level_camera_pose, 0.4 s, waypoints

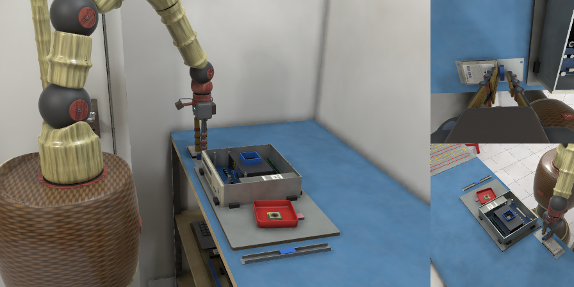R -42 638 1487, 0 100 0, 25 0 -97, 24. Camera 686, 0 39 92, 100 -1 0
R489660622500600500525500403024

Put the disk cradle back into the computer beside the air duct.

R489663622500600501525500403008
